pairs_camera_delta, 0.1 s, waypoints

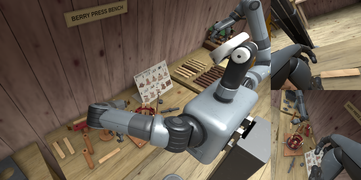R 489 -289 954, 1 75 66, -100 4 -3, 16, tips 17 24 107, 26 69 109, 6 44 75, -13 41 67. L -131 314 1041, -30 79 54, -81 -51 28, 22, tips 17 -20 108, 26 -73 109, 6 -44 75, -13 -40 67. Base. Camera 1057, -1 -75 -66

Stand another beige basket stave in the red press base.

R: position x=+0 y=+0 z=-1 grip=+1 thumb thumb_x=+0 thumb_y=+0 thumb_z=+1 index index_x=+0 index_y=+0 index_z=+0 middle middle_x=+0 middle_y=+0 middle_z=+0 ring ring_x=+0 ring_y=+0 ring_z=-1 | L: position x=+12 y=+52 z=+33 rotation rx=-2.2 ry=+4.6 rz=-0.8 grip=+1 thumb thumb_x=+0 thumb_y=+0 thumb_z=+0 index index_x=+0 index_y=+0 index_z=+0 middle middle_x=+0 middle_y=+0 middle_z=+0 ring ring_x=+0 ring_y=+0 ring_z=+0 | base forward=+0 left=+0 turn_left=+0.0
